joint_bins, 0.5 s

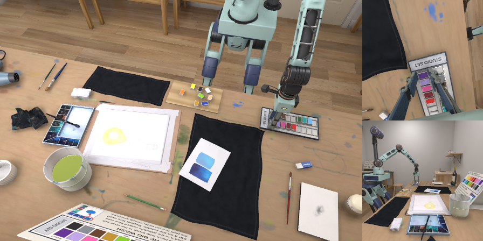R joints -41 49 -22 95 26 41 96, 511 222 33, 0 0 -100, -100 -1 0, 35. Torso joints 326. Base. Camera 1176 5 936, -52 -16 -84, -26 97 -2

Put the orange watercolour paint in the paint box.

131 109 122 140 123 135 123 65 128 128 128 128
